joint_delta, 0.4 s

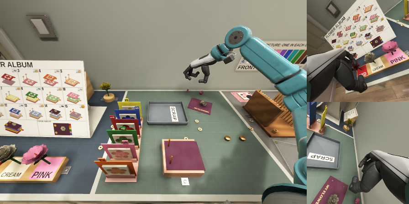R joints 75 76 -34 93 92 -81 -13, 547 -442 131, -3 -1 -100, 89 45 -3, 21, tips 16 22 106, 17 72 107, 6 44 74. L joints 86 79 -44 125 81 -81 31, 499 328 148, 1 0 -100, -97 22 -1, 24, tips 16 -19 106, 17 -74 108, 6 -43 74. Torso joints 143. Base. Head -28 40. Camera 220 -40 403, 68 -36 -64, -47 -88 0

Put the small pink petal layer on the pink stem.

R506438494247512460200501t500500500i500500500m500500500 L500500500500500500500501t500500500i500500500m500500500 B500500500
